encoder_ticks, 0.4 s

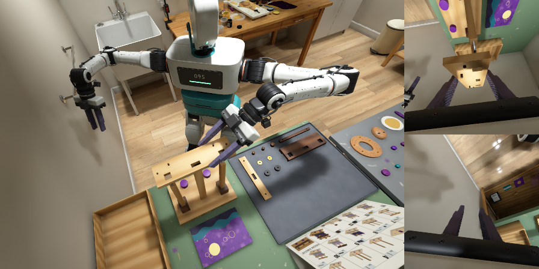R joints 120 98 -102 117 88 -88 19, 396 -471 201, 34 0 -94, 0 100 0, 40. L joints 127 64 -103 116 110 -49 4, 499 133 364, 51 -60 -62, 76 65 0, 76. Torso joints 327. Base. Camera 794 247 906, -54 -23 -81, -28 96 -8
3408,3162,882,3379,3044,1048,2268,40,3489,2774,877,3372,3297,1488,2098,76,327,0,0,2048

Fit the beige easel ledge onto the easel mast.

3408,3162,882,3380,3044,1048,2268,40,3478,2785,873,3383,3287,1498,2095,67,328,0,0,2048
